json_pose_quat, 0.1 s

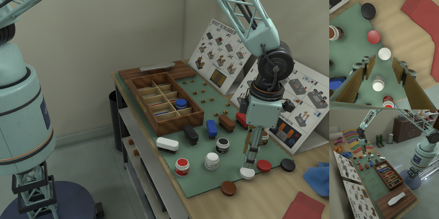R 743 -528 897, -1 2 -100, -61 -80 -1, 56. Base. Camera 229 -1028 1525, 32 76 -56, 92 -39 0
{"arm": {"position": [0.743, -0.528, 0.897], "rotation": [0.008, -0.948, 0.319, 0.007], "gripper": 0.056}, "base": [0.000, 0.000, 0.000]}

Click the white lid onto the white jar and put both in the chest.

{"arm": {"position": [0.744, -0.530, 0.892], "rotation": [0.001, -0.947, 0.323, 0.000]}}
